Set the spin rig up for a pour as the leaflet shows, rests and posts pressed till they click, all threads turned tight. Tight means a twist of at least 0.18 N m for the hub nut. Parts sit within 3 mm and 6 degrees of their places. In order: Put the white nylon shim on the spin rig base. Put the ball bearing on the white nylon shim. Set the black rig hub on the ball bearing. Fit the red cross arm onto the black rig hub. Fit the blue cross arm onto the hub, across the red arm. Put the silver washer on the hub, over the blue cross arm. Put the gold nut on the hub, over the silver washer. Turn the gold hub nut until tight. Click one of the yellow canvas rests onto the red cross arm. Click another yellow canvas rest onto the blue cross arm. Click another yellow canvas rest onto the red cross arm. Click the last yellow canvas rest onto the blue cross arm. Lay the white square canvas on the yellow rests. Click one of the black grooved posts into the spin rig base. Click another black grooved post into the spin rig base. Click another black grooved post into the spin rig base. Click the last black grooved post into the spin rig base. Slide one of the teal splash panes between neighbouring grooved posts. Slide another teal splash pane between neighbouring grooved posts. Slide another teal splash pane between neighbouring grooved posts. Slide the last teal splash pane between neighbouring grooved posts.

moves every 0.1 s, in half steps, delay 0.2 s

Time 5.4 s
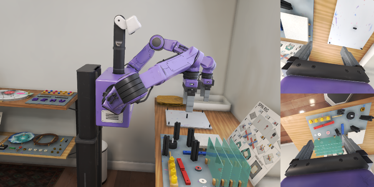C516 R558584501500600500505500600094e497550447 L607607612500600500505500600094e530527633

hold
R500494500 L500494500
R500480500e500480500 L500480500e500482500
R500460500e500462500 L500460500e500462500
R500444500e500446500 L500444500e500446500
R498440500e500440500 L498440500e500440500
R498448500e500446498 L498448500e502444500
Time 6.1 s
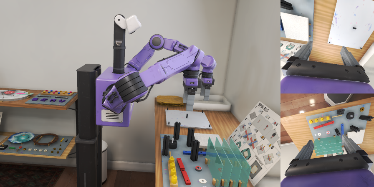C516 R558581501500600500505500600094e497546447 L607604612500600500505500600094e529523633

R500466500 L500466500
hold
hold
hold
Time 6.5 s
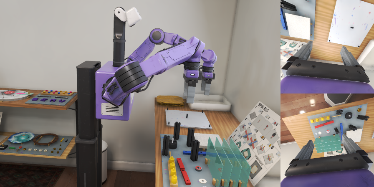C516 R558574501500600500505500600094e497540447 L607597612500600500505500600094e530516633

hold
hold
L487498513500506500500
L473498527500514500500
L454500546500524500500
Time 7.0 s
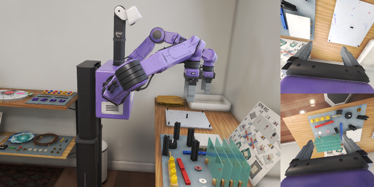C516 R558573501500600500505500600094e497539447 L607596612500600500505500600094e530516633

L441500561500532500500
L426502576500540500500
L416502587500546500500
L409504593500548500500
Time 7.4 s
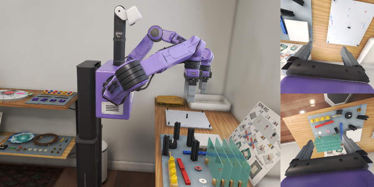C516 R558573501500600500505500600094e497539447 L600596618500600500517500599094e523512641

L409506591500548502500
L422508578500542502500
L437508561500534502500
L452508549502526502500
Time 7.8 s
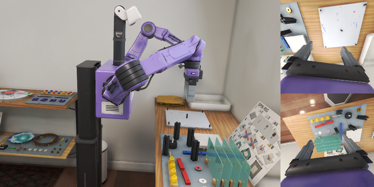C516 R558573501500600500505500600094e497539447 L587597632501600500540500592094e511508654

L456508540500522502500e466518568
L458508538500522502500e473564632
L452510547500526502500e476624690
L447514559500530500500e475682712
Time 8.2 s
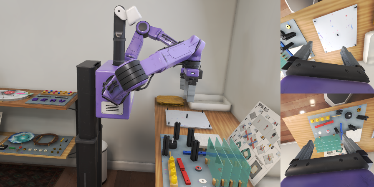C516 R558573501500600500505500600094e497539447 L580598639500600500552500585094e506509660

L444520569502532498500e470716692
L444530569502532498500e468730652
L451536561502528498500e470714606
L464538542502520498500e477664561
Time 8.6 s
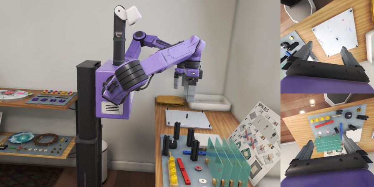C516 R558573501500600500505500600094e497539447 L572600646499600499565502576094e501530689

L477534525502512500500e486606531
L487524513
hold
hold
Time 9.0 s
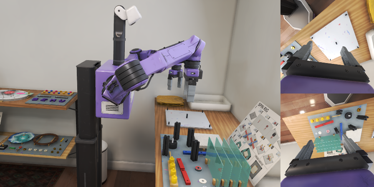C516 R558573501500600500505500600094e497539447 L565605653501600499574500568094e497559702

hold
hold
B500500499
B500500493
B500500483
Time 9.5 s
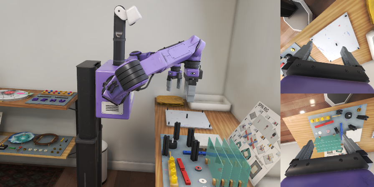C516 R558573501500600500505500600094e497539447 L564607654500600500574500567094e496561703

B500500471
R498500496 B500500460
L502498496 B500500450
B500500441
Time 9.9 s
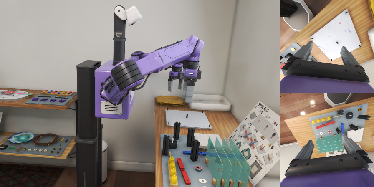C516 R555573498500600500509500600094e492539446 L568607650500600500577500564094e502561701

B500500433
L500500498 B500500426
R498500498 B500500421
L500500498 B500500417
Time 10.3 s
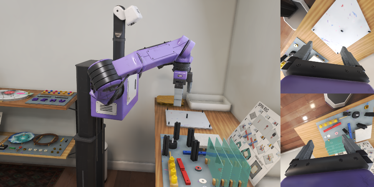C516 R542573484500600500524500597094e472539443 L579607633500600500586500551094e521560693

B500500414
B500500412
B500500412
B500500414
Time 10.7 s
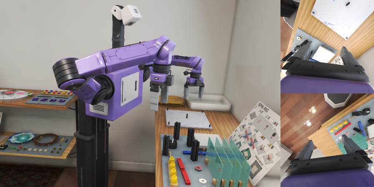C516 R517573467500600500548500588094e435539446 L591607601500600500596500528094e554560672

B500500418
B500500424
B500500430
B500500437
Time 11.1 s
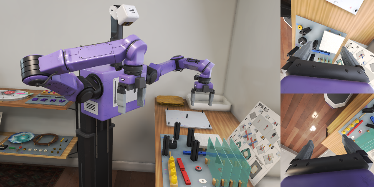C516 R491573457500600500567500574094e407539455 L594607570500600500600500505094e574560648

L500500502 B500500445
B500500455
R502500502 B500500466
B500500477
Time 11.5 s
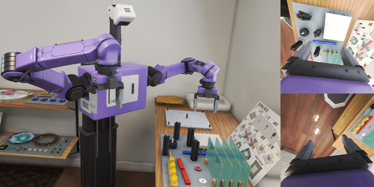C516 R472573454500600500579500562094e389539465 L592607548500600500599500488094e585560630

R504500502 L502500504 B500500488
B495500497
B483500501
R500498502 B468500501
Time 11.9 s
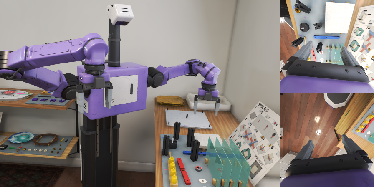C516 R465573454500600500582500557094e385539469 L590607541500600500598500482094e588560625

B454500500
B443500500
L494496506 B437500501
B436500501
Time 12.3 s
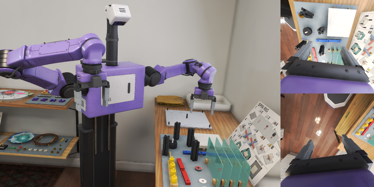C516 R458573464500600500582500557094e376539482 L583607552500600500598500482094e578561639

B439500500
B447500500
B459500500
B474500500
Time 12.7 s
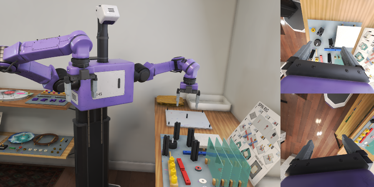C516 R445573483500600500582500557094e365539498 L570607571500600500598500482094e567561654

B489500501
B498500504
B502500511
B501500519
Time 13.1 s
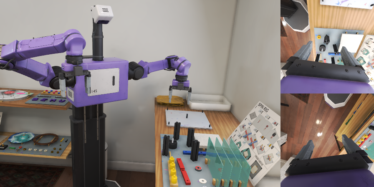C516 R438573494501600499582500557094e358539508 L563606582500600499598500482094e560561664

B500500528
R500498506 L498498506 B500500535
B500500541
B500500548
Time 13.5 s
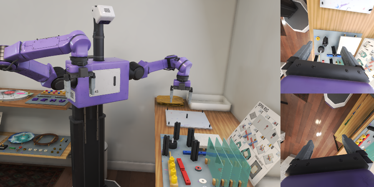C516 R445573493500600500579500562094e366539502 L565607588500600500599500488094e556561673

L502502500 B500500554
B500500561
B500500566
R500498502 B500500571
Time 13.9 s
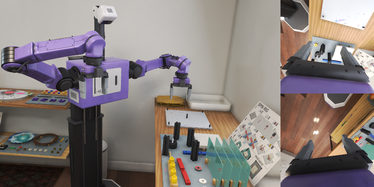C516 R462573495500600500570500572094e383539493 L567607606500600500600500501094e546562690

L500500502 B500500576
R502500500 B500500580
B500500584
B500500586
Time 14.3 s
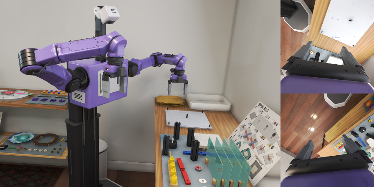C516 R484573502500600500554500584094e408539485 L565607632500600500598500521094e527562711

B500500589
B500500591
B500500592
B500500593
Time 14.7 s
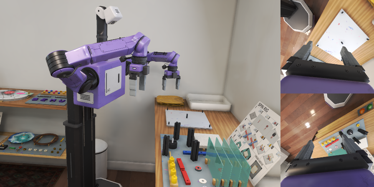C516 R508573517500600500532500595094e439539482 L556607663500600500590500544094e500562730

B500500593
B500500592
B500500590
B500500588
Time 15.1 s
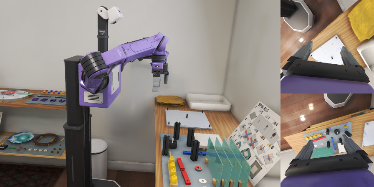C516 R530573539500600500507500600094e472539487 L539607691500600500576500565094e468562742

B500500586
B500500583
B500500579
B500500574
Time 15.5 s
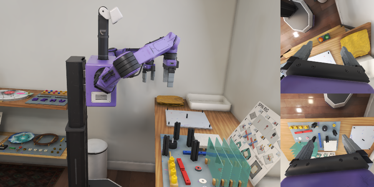C516 R544573563500600500483500598094e500539499 L516607714500600500558500582094e435562746

B500500569
B500500564
B500500558
B500500552
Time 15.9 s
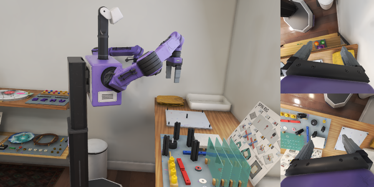C516 R551573586500600500463500593094e521539513 L494607728500600500540500592094e409562743

B500500545
R500500498 B500500538
B500500531
L502498498 B500500524
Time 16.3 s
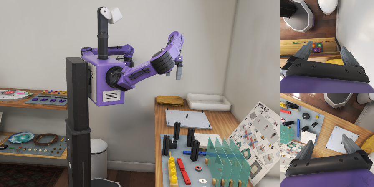C516 R553573601500600500452500588094e530539523 L478607734500600500528500596094e395562739

R500500498 B500500516
R500500496 L504500498 B500500508
hold
L502500500
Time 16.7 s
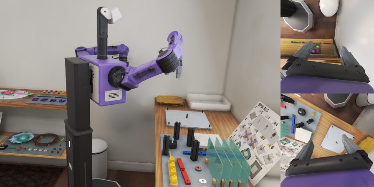C516 R554573610500600500445500584094e537539530 L469607737500600500521500598094e385562736

hold
hold
hold
hold
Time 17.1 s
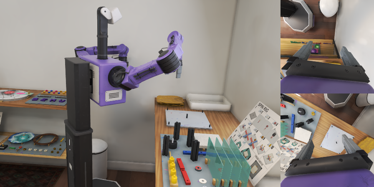C516 R554573609500600500445500584094e537539530 L469607737500600500521500598094e386561736

R500502500
R500508502498498502500
R502518502494496502500e500490508
R502528504492492504500e499484514
R504540504488490505500e497476518
R506550502486486507500e497474522
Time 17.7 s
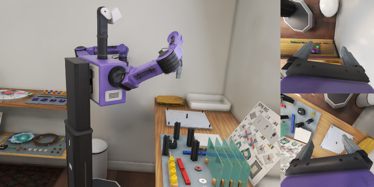C516 R554574609499600499445500583094e537539530 L469607737500600500521500598094e386561736

R510562497482486509500e495468528
R516570491480484509500e494462532
R521580483478484509500e490456537
R528584470478482507500e486452539
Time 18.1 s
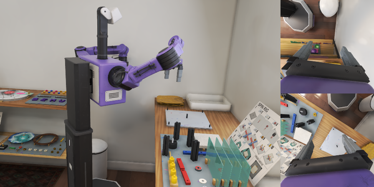C516 R555582610496600491439505579094e536534534 L469607737500600500521500598094e386561736

R534588456476484507500e482450541
R543588436476484505500e476448543
R554586415474484505500e472444548
R562578393474484501500e464442548
